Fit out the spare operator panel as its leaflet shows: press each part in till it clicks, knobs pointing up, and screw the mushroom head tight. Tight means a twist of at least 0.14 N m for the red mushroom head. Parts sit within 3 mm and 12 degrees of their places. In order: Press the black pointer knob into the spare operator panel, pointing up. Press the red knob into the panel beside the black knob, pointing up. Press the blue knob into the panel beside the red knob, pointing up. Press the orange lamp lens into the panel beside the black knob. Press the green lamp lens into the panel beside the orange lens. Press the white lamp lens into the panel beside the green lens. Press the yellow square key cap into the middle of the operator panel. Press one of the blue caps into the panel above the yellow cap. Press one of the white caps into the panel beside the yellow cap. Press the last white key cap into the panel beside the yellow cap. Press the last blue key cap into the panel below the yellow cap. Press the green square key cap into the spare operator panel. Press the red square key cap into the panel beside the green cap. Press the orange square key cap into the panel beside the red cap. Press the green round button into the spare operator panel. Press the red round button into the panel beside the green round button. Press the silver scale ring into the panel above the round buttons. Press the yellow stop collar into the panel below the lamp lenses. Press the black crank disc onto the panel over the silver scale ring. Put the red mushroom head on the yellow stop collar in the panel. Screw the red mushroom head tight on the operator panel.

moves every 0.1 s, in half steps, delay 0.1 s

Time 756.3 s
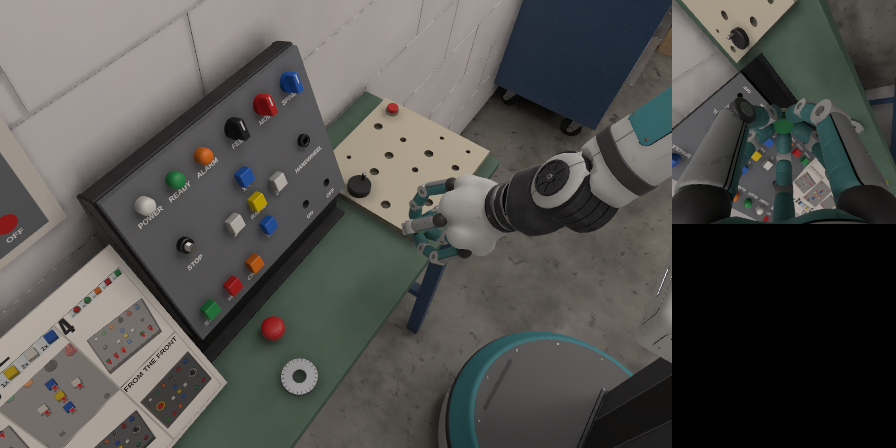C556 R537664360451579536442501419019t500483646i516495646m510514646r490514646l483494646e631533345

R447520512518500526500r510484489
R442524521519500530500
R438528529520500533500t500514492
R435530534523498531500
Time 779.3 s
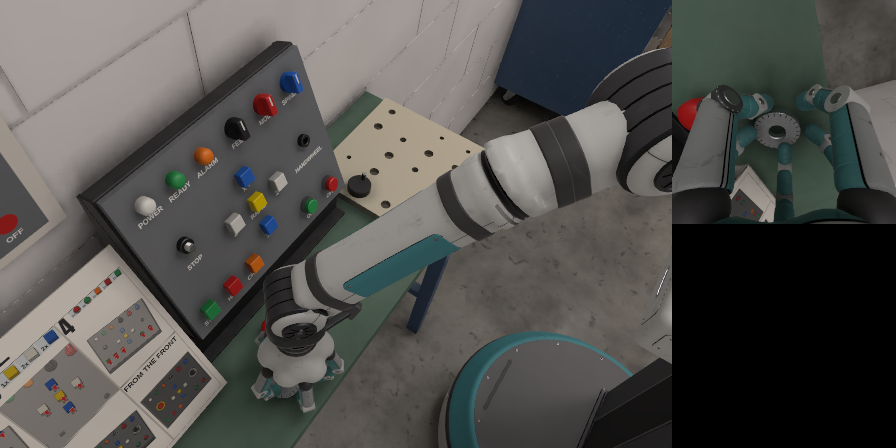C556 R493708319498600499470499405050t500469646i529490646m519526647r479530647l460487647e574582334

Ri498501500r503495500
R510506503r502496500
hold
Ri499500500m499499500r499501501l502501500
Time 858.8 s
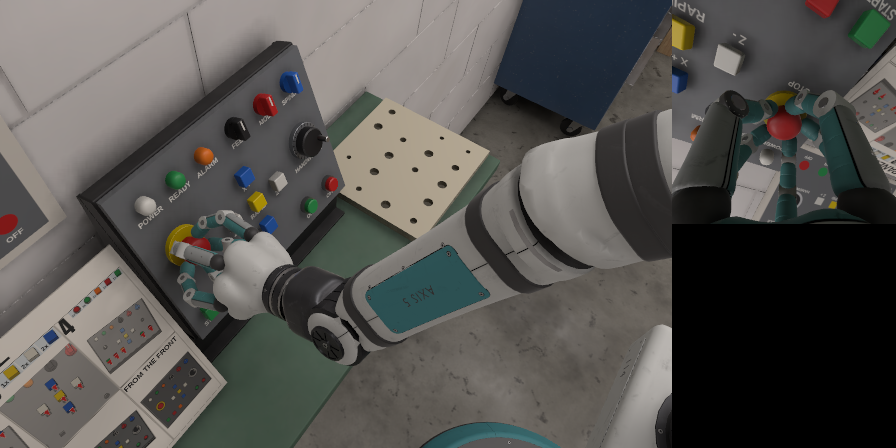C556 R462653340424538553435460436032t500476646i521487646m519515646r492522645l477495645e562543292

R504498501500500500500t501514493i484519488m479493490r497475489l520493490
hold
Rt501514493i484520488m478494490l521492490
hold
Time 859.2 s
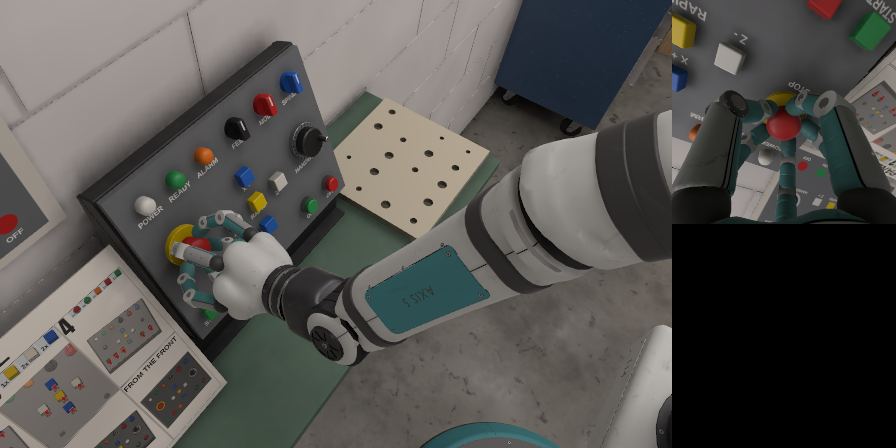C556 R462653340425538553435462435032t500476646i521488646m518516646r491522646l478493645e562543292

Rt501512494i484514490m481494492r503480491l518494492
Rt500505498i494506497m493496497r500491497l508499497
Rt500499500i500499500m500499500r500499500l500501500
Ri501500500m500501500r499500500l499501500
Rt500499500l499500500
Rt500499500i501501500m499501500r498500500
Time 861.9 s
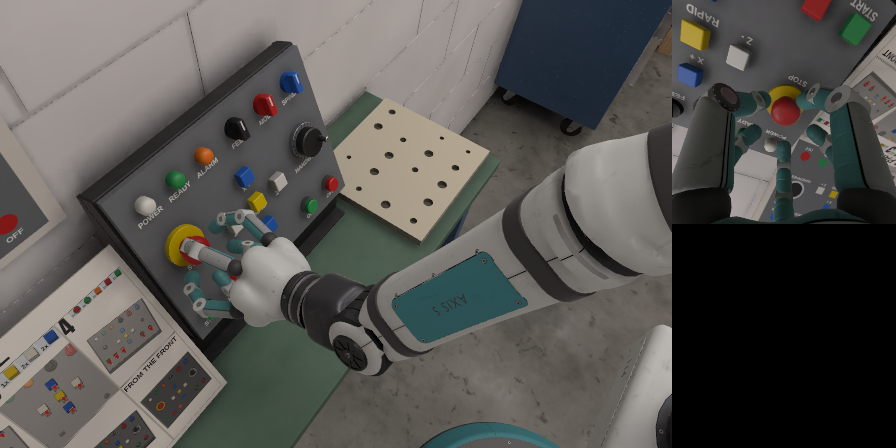C556 R471649335424538553435458437061t500461647i536488647m523531647r478531647l464488647e572538288

R568474486t500489500i512496500m507510500r493510500l488496500
R556478493t500489500i511496500m507510500r493510500l488496500
R541484495t500489500i511496500m507510500r493509500l489496500
R523492498t500490500i510497500m506508500r494508500l490497500
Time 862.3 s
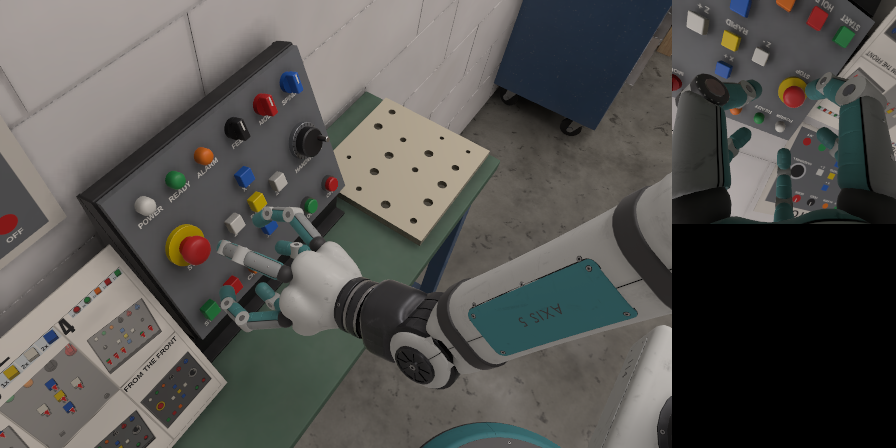C556 R484644332424538553435458437088t500448647i549484647m531542647r469542647l450484647e584533286

hold
Rm502503500
hold
hold
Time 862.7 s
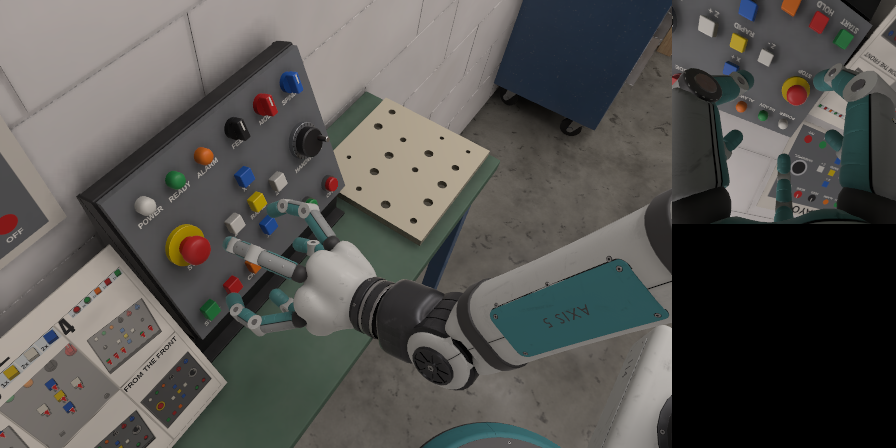C556 R485643332425538554434459437104t500440647i557482647m535548647r465548647l443482647e584533286

hold
hold
hold
hold
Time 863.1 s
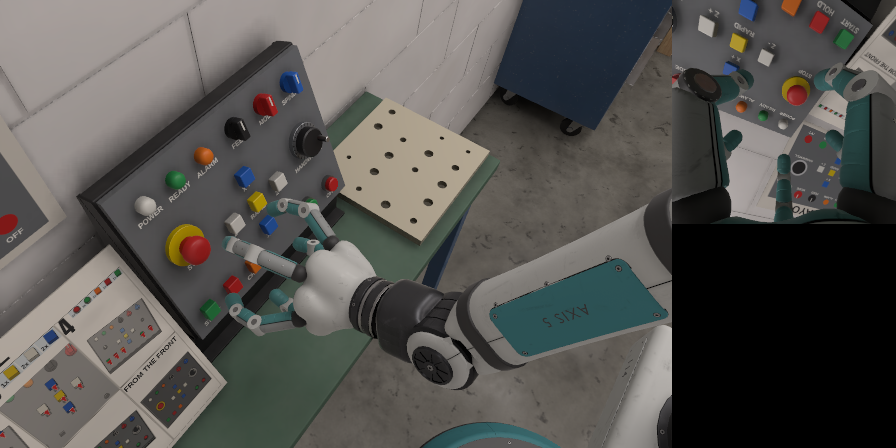C556 R485643332425538554434459437104t500439647i557481647m535549647r465548647l443481647e584533286

hold
hold
hold
hold
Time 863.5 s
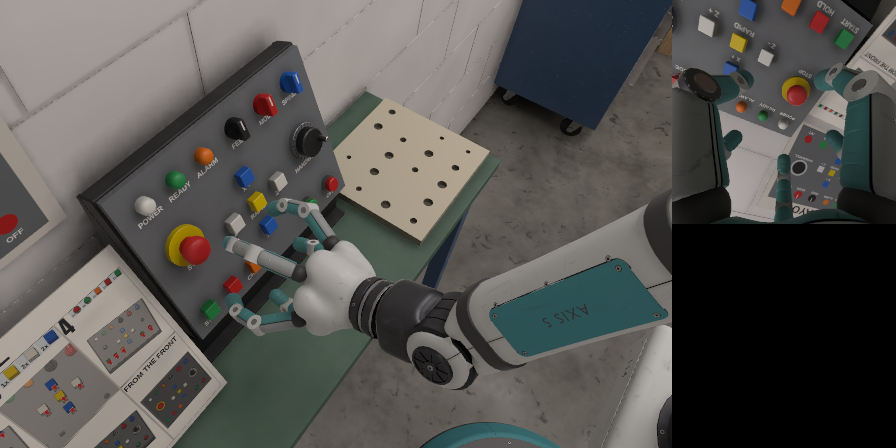C556 R485643332425538554434459437104t500439647i557481647m535549647r465548647l443481647e584533286

done
